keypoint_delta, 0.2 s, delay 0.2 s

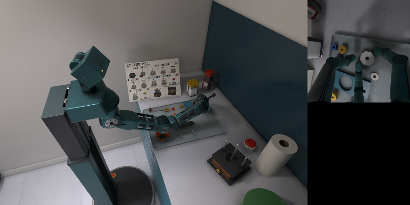R 320 965 965, 23 88 43, -8 45 -89, 38, tips 0 -18 153, 46 26 152, -9 5 152. Base. Camera 991, -3 68 73, 100 4 0

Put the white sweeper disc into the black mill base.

R500502500498504494499497508t500500500i490494500m500501500 B500500500
